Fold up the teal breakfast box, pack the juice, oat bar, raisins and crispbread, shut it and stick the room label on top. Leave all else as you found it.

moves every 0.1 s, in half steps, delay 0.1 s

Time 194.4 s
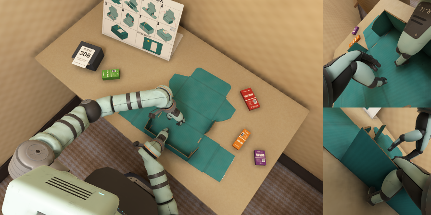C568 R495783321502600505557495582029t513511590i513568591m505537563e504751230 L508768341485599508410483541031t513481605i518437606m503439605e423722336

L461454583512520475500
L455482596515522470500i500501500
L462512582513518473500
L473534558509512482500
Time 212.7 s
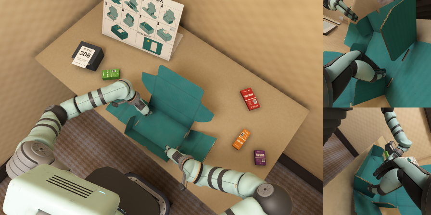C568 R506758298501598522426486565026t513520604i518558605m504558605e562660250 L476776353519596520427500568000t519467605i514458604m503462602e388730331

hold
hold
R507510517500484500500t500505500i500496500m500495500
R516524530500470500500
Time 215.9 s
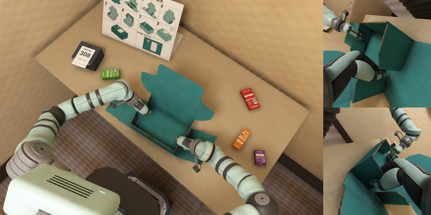C568 R516773314495598518417486554000t513535604i517545605m503544605e565687246 L475776354518596522423500564000t519467605i514458604m503461603e385731331

L487500505501488498500t501484494i502510496m502506497
L487500505503490499500
L491500505501492498500t502483493i502508496m501508495
L495498502501494498500t502482493i501507497m499511493
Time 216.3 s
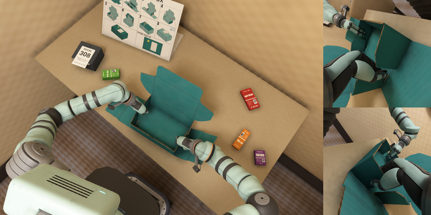C568 R516773314495598518417486554000t513535604i517545605m503544605e565687246 L472776355517595525418500558000t518469605i516459604m506459604e382731329

Li501506497
L498500499i500505498m501509495
hold
Rm501491495
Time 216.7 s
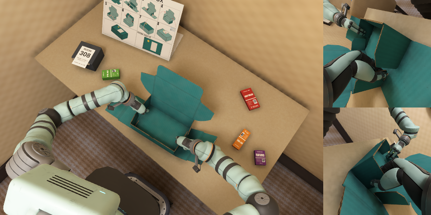C568 R516773314495598518417486554000t513535604i517545605m503545605e565687246 L472776355517595526418500557000t518469605i517459604m502459604e381731328

Lt503481493m502507496
L498500499501498498500
L496502498507496495500e495514479
L497504496514494489500
L496506494521496486500m503509495
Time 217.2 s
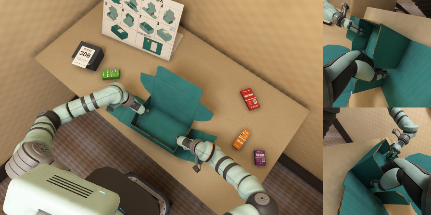C568 R516773314495598518417486554000t513535604i517545605m504544605e565687246 L472776355520594529417500555000t518469605i517458604m501458604e380733327

L496510494523498485500
L496512494522498486500
L496512494522498486500
L498512495520500487500
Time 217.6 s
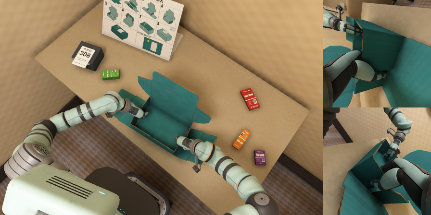C568 R516773314495598518417486554000t513535604i517545605m504544605e565687246 L471778354529585544416500554000t518468605i517458604m501458604e376737319

L500510496514500489500
hold
hold
L497506501
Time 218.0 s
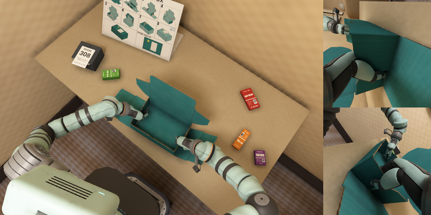C568 R516773314495598518417486554000t513535604i517545605m504544605e565687246 L472779354533580550416500554000t518468605i517458604m502458604e374740314

L497506501
Rt501511496i500492497m500493496 Li500505498m503510494
R497500496t500504499i500497499m500497499
R497498496t500499500i500501500m500501500
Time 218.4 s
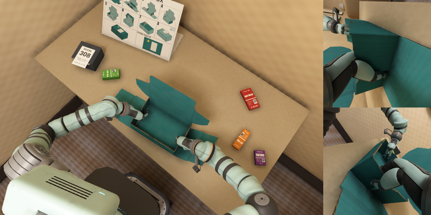C568 R516773314495598518417486554000t513534604i518545605m505545605e565687246 L472779354532580550416500554000t518468605i517458604m502458604e374740314

R497494496t500499500m500501500
R499488497t500498500i500502500m500502500
R498476499t500498500i500502500m500502500
R503464499498500504500t500494500i500505500m500507500
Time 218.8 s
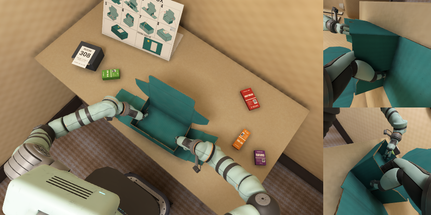C568 R516771314495598518417486554003t513532604i518548605m505547606e565686246 L472779354532580550416500554000t518468605i518458605m502458604e374740314

R521440493496500516500t500488500i500512499m500510498
R544418484493498528500t500484501i499519499m499518499
R569420469498498526500t500481500i499523497m499514498 Lt503482493m503511493
R584434457504500520500t500484500i499521497m499517498
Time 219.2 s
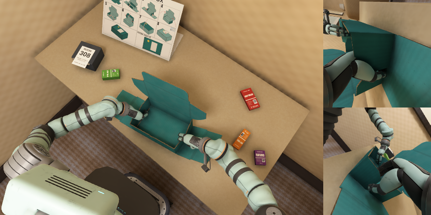C568 R522758311482597515419477554034t512519605i517567605m504564606e569683238 L471779354533580550416500555000t518468605i518458605m502458604e374740314

R591448451505500516500t500489500i500515498
R591462451509498518500i501502500m500505500
R594486450514498525500i501493502m500499501
R593512452520500532500i501491502m500497501
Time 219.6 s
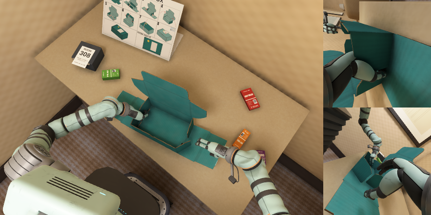C568 R542748301469593521423462551060t512506605i517581603m504576604e574682219 L472779354533580551416500555000t519468605i518458605m502458604e374740314

R574540463520500532500i500494502
R550562476518500527500
R523574489514500521500
R501572498509502513500
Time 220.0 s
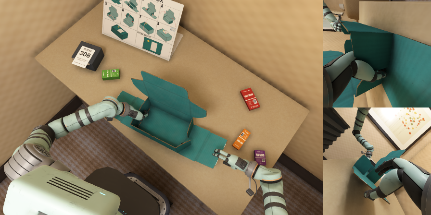C568 R556757294450580533434439544055t512505605i518574605m504573605e572696215 L472779354533580551416500555000t519468605i518458605m502458604e374740314

R493544501504502506500
hold
hold
hold
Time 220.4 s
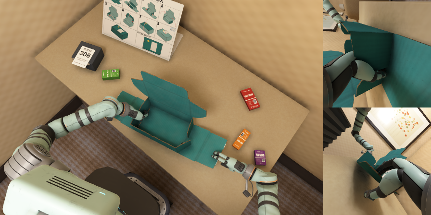C568 R555765294446576536437435543055t512505605i518573605m504573605e569705218 L472779354533580551416500555000t519468605i518458605m502458604e374740314

R501458489488512483500t500494500i500506500m500506500
R499422479475524470500t500493500i500507500m500507500 L497504501
R476424481471536472500
R452442494470544479500
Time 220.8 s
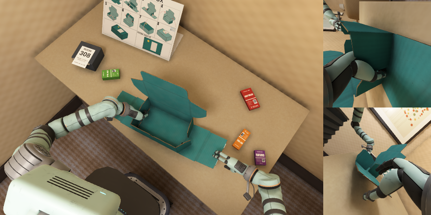C568 R555756291462587532435451558066t512500605i518579606m504579605e573694209 L472779354533580551416500555000t519468605i518458605m502459604e374740314

R435458506472548484500
R425468512476550486500
R428472514478546489500
R436472513481540493500e488380597 Le499502497
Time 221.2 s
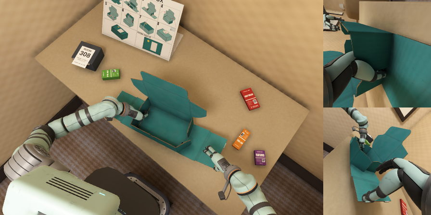C568 R541749292484596523457473586069t512498605i518580606m504580605e574674204 L472779354533580551416500555000t519468605i518458605m502459604e374740314

R444480510482542491500 Lm502512492
R445492511479548488500
R448508510479550488500e468468609
R461532507486546493500e486532578
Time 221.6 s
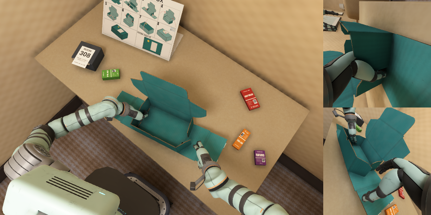C568 R529746295495599512488487598069t512498605i518580606m504580605e569652227 L472779354533580551416500555000t519468605i518458605m504459604e374740314

R472550506493540496500e494568562
R483558507496536498500e492572556
R488550507500528500500
R491526505501514498500
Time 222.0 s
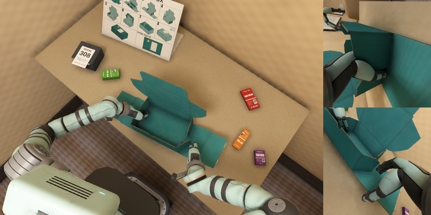C568 R524757296501600507518493598069t512498605i518580606m504580605e567662242 L472779354533580550416500555000t519468605i518458604m504459604e374740314

R496506500501504498500
hold
hold
R490492515t500504500i500496500m500495500
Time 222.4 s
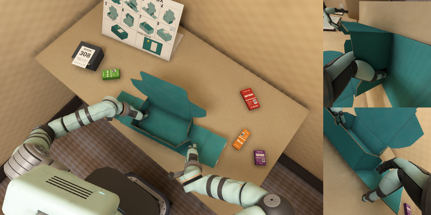C568 R524759296501600507522493597069t512498605i518580606m504580605e566667245 L472779354533580551416500555000t519468605i518458604m504459604e374739314

R481488529t500509500i500491500m500490500
R473494531t500511500i500489500m500488500
R468502529t500511500i500489500m500488500
R468506529t500510500i500489500m500488500e476510539
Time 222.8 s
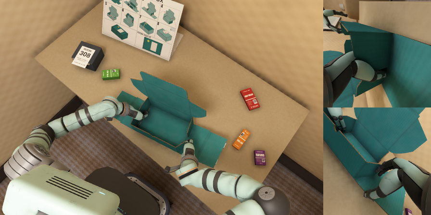C568 R520759302501600507522493597050t512507605i517570606m504570605e564667250 L472779354533580551416500555000t519468605i518458604m504459604e374739314

R468506529t500510500i500488500m500488500e477508538
R469504527t500510500i500487500m500488500e476508535
R472504524t500510500i500494500m500495500
R473504518t500509500i500494500m500495500
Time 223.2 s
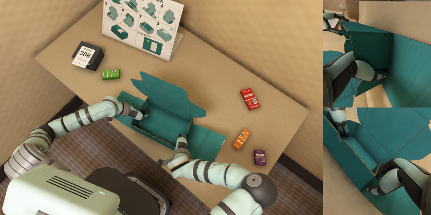C568 R513760308501600507522493597024t512519605i517556606m504555605e559669258 L472779354533580550416500555000t519469605i518458604m504459604e374740314

R472504511t501504499i500496499
R471502508t504508498i500492498m500495499
R474502507t506513496i500491497m500495498 Li499506497
R479502507t506513497
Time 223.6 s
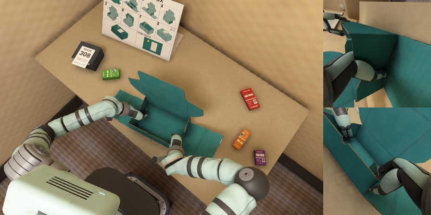C568 R508761311502600507521493597017t508521604i517550605m504551605e555671263 L472779354533580550416500555000t520468605i518458605m504461603e374739314

R479502505
R482500505i500499500
R483500503
R486500502
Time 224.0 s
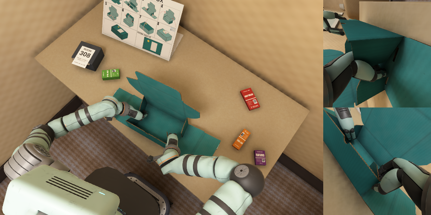C568 R504762312501600507521493597005t509529602i517545603m504548603e553673265 L471779354533580551416500555000t520467605i517458604m504461602e374739314

R486500502e490500511
R486500502t505505499i500501500m500501500 L501506498503498499500
R487500505500500500500t506504500m500501501
R489498504
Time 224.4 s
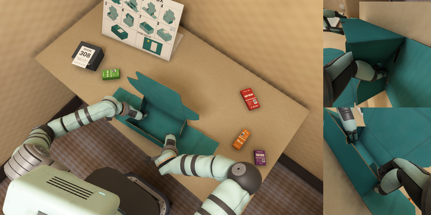C568 R502763311501600507521493597007t506527602i517545603m504549603e551674266 L471779354534579551416500555000t520467605i517458604m504461602e374740314

R491498505
hold
R494498504
Ri500501501
hold
R495498502t508506500m500501500 Lt503482492i500507497
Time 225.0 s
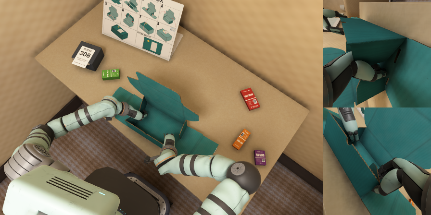C568 R501763311501600507521493598011t505525603i517547604m504549604e551674267 L471779354534579550417501555000t520467605i517458604m504461602e373739314

R500500491t508499501i500508502m500508501 Lt503481491i500508497
R504502482500500500500t506485502i501521502m500516502 L501506498504498502500m501510493
R507506481500498500500t504475501i500529501m500525501 L501506498507498504500
R512506486500498500500t504474500i500526499 L503504499507496504500
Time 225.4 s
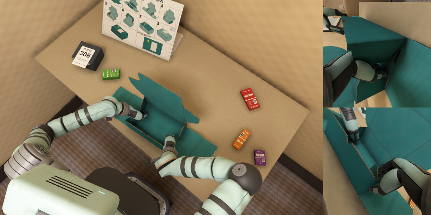C568 R502764309501600507520493598029t509518605i518560606m504560606e552675266 L471779354533579551417499555000t521467604i517458605m504461603e374740314

R513506491500498500500t504481499i500520498m500516499 L501504498508496502500
R510510494t502493499i500509498m500508499 L501502498508498502500
R507512495500502500500t500499500i500503500 L501502498510500503500
R506514496500504500500i500499500e497510501 L502502496512500504500
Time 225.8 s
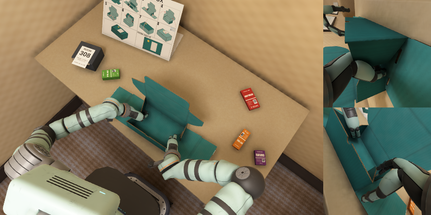C568 R504766308501600507519493598072t513497604i517584604m503579605e554677263 L472779354530578555416494554000t521467604i518457605m503461603e375741313

R507516499500504500500i500498501 L502504496511498505500t501483493i499509496
R505514498500504500500t500501500i500497500 L500504496510498503500
R504510497500506500500 L500504496508500502500
R501506498500510500500 L501504498508500502500
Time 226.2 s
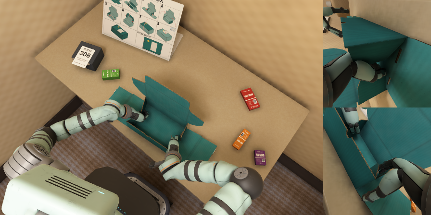C568 R506770307501600507523493597070t513498605i517581605m503580605e554679263 L472779354527575560416488554000t521467604i517457605m503461603e376741312

R496506498500512500500 L501504498508498502500
R496506498500512500500
R496502498501514498500 L502504496505498498500
R495500497500518500500
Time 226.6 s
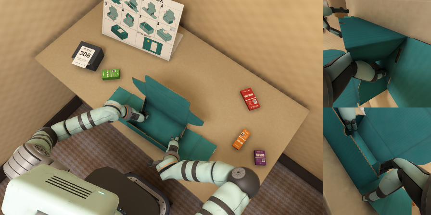C568 R505772307502600507531493595069t513499605i517580605m503580605e553683264 L472779354526574562417485553000t521467604i517457605m503461602e376742312

R492498498500520500500e485512513
R489498499500522500500e482516513
R489498499500522500500e488530505
R489498499500520500500e496538496
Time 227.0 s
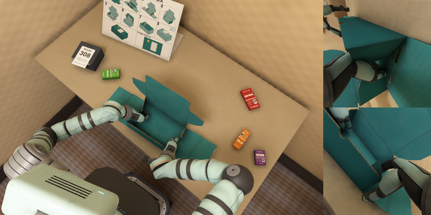C568 R503772307503600506546493588069t513499605i517580605m504580605e550686266 L472779354526574562417485553000t521467604i517457605m503462602e376742312

R494498499500512500500e498528495
hold
hold
hold
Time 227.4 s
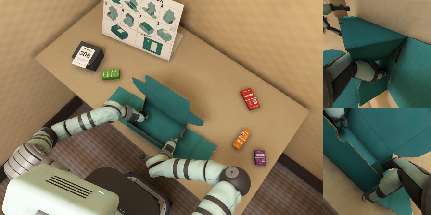C568 R502772307503600506553493585069t513499605i517580605m504580605e550692265 L472779354526574562417485553000t521467604i517457605m503462602e376742312

Re507520486 Lt501479491i500511495m501511492
R499498497e517556461 Lt501478490i500512494m501511491
Re519580444
Re511586438 Li496513493m501511491
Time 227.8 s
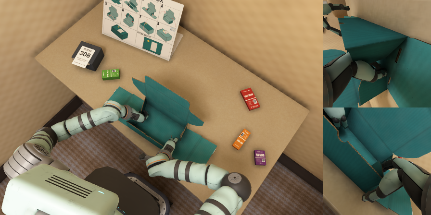C568 R502772307503600506553494585069t513499605i517580605m504580605e552697261 L472779354526574562417485553000t522468605i521459604m504463601e376742312

Ri501499501e501586436 Lt500475489
Re492586436
R504496496t500502500i501496501m500498500e487578436 Li497511495m501510493
R529482478505490498500t500505500i500495500m500495500e521524435
